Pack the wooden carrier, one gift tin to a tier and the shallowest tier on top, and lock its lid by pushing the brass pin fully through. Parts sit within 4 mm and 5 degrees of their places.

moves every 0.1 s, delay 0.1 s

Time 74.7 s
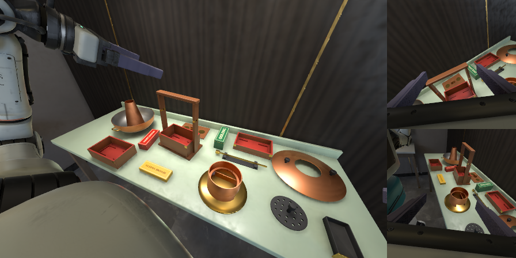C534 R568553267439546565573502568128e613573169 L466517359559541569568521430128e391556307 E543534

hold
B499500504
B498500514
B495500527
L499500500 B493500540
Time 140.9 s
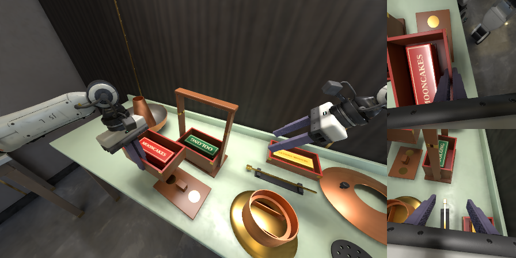C540 R573584332453582532556500583080e639539245 L463600316517598489447500415007e397546278 E494540

L550494505501503498500
L545500507502503499500
L533503507
L520502506502501498500
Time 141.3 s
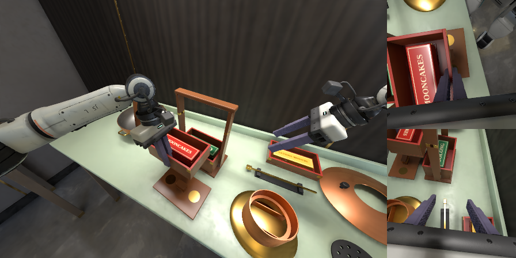C540 R573585332453582532556500583080e639539245 L484599318516598488443499418007e412546287 E494540

L508500504
hold
hold
hold
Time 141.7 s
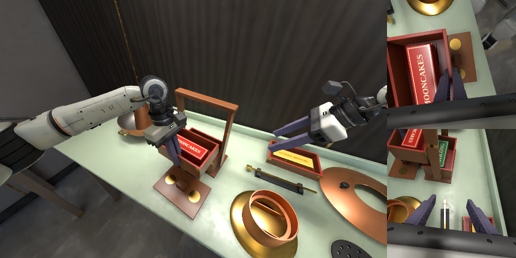C540 R573584332453582532556500583080e639539245 L488600319517598488443500418007e413547288 E494540

L504498505
L509499511
L514500518
L517500523502500498500
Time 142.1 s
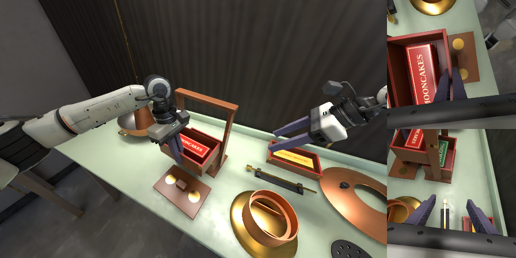C540 R573584332453582532556500583080e639539245 L491600324517598488443500418007e419546290 E494540

L518500525
L518500525503500497500
L517499525
L516499523503500498500
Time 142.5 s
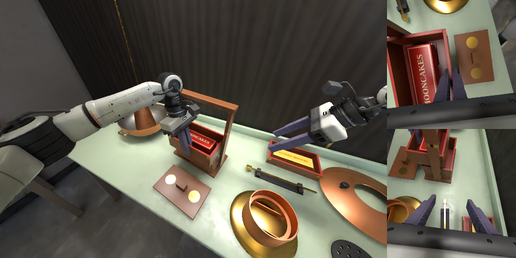C540 R573584332453582532556500583080e639539245 L499601335520597488443502418007e430545293 E494540

L511501516
L505503509
L500501503
L498500500
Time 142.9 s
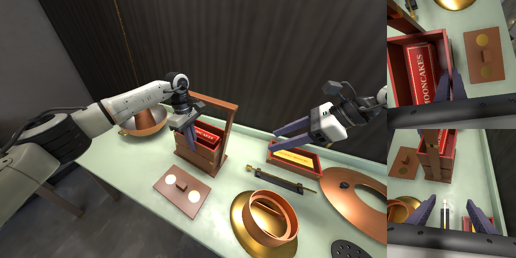C540 R573584332453582532556500583080e639539244 L502603339520597490443503418007e435545293 E494540

L498499500501499500500
L500499500500499501500
L501500500499499501500
L501501500499500501500
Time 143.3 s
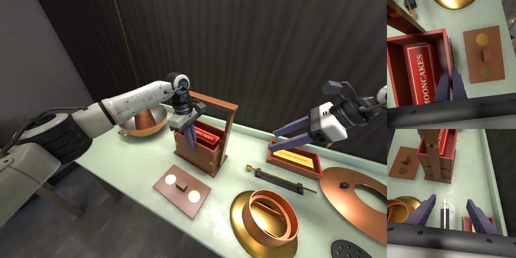C540 R573585332453582532556500583080e639539244 L502603339518598489443501418007e437545294 E494540

L501501500500500500500
hold
hold
R505503499500500500460 L500500500500499500520
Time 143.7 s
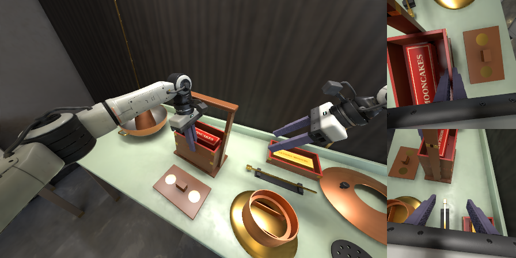C540 R573585332453582532556500583080e639539245 L502604339517598488443500418007e438545294 E494540

R512508499500500500460
R523515498500499500460 L500500500502500498500
R532521498500498499460 L500499500505500497500
R538524497500497499472 L500499501507500495500
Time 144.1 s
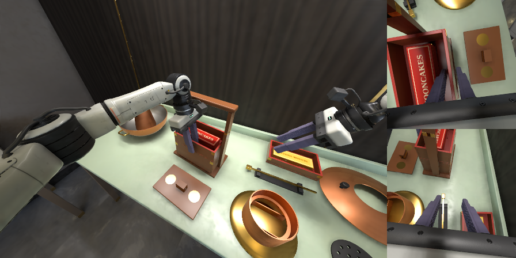C540 R582591332453583531555500584040e640537240 L502604339519598492443504418027e435546293 E494540

R542526497499497499500 L501496502509500494500
R543528497499497499500 L500485500509500493500
R542528497500497499500 L499474499508500494500
R539526497500497500500 L498468497507500495500
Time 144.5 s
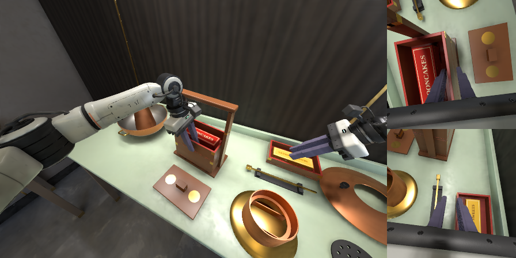C540 R603604330452583528550500587026e640536237 L502596339529595506444522420027e424546291 E494540

R535523497500497500500 L497468494505500495500
R525517498 L489477485503500497500
R515511499500499499500 L481487475501499499540
R507504500 L476491470499497499540
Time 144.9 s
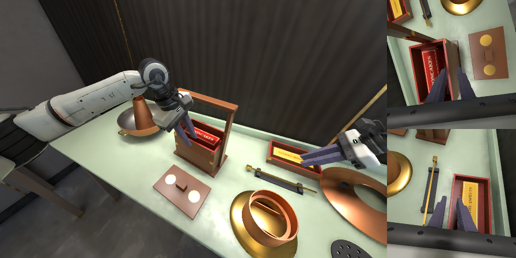C540 R613611330451583526548500588026e640538239 L497587333533594511446528421027e413543288 E494540

R502501500 L473493470497493499540
L470493474497488498540
L467494478496484496540
L466496482495483495530
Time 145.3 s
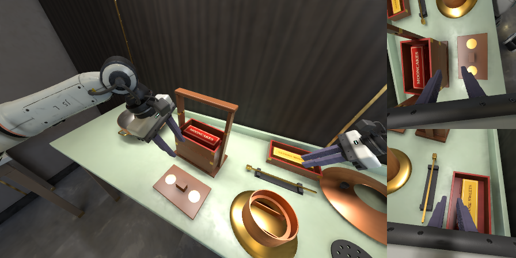C540 R613611330451583526548500588026e640538239 L484584321534593514461528412069e397543279 E494540

L466497486495483495500
L465497488495482495500
L464498490495482495500
L463498491494483495500
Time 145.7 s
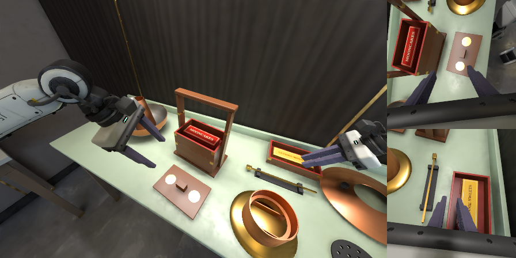C540 R613611330451583526548500588026e640538239 L467582315538591519493523403080e383545265 E494540

L463498492494483495500e475497465
Re500501500 L462499493495483495500
L461499493496483494500e478498459
L461499494496483493500e480496456
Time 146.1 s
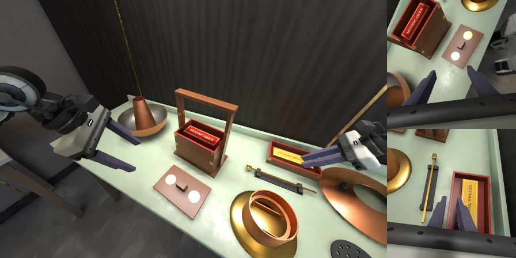C540 R613611330451583526548500588026e640538239 L452581312540589522517516403080e372544248 E494540

L460499497497483493500
L460502498497483494500
L459503500497483494500
L458503503497483494500
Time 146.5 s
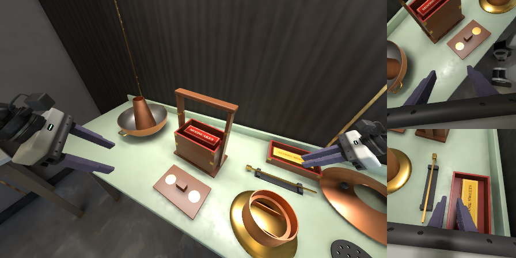C540 R613611330451583526548500588026e640538239 L434582311543585530544509411080e366542229 E494540

L458503505497482494500
L460504506498483495500
L463505507499485495500
L472505506499489497500
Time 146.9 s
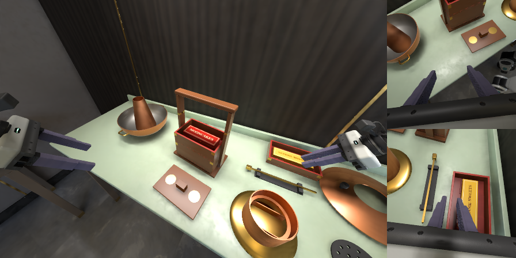C540 R613611330451583526548500588026e640538239 L416584313542582538566501424080e365540217 E494540

L483503504500493498500
L492501502500496499500
hold
hold
